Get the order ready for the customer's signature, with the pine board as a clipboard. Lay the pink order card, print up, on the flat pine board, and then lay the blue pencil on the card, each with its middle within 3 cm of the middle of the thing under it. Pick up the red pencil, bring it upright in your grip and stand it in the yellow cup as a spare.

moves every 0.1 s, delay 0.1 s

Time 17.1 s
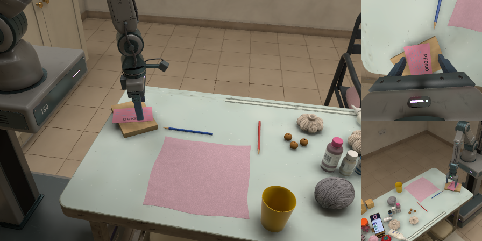C539 R467662458505600500503500400071e441518456

R551502481501509500477
R551504482500509500500
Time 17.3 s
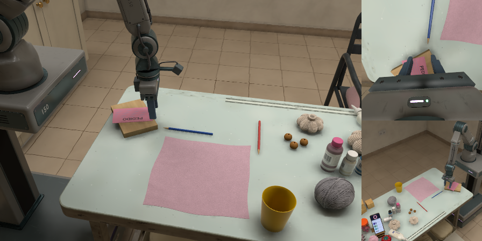C539 R478662455505600500497500400037e444521453

R549507482500509500500
R545511484500509499500
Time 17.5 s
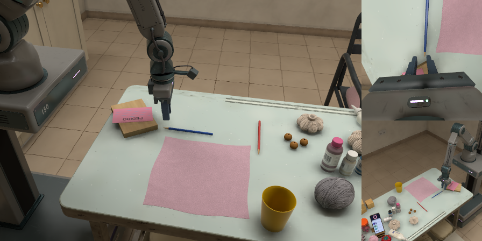C539 R488663451505600500491500400024e448524450

R532515488500507499500
R517517493
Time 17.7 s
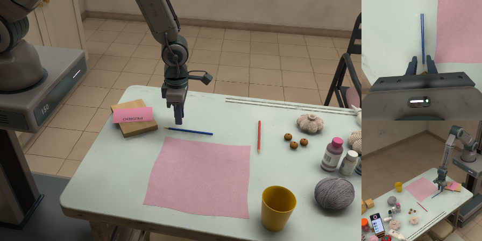C539 R498665448505600500484500401024e452529448

R506513499500501500500
hold
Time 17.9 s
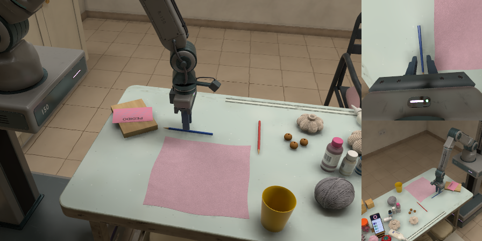C539 R502668446505600499481500402024e455533447

R500501500
hold
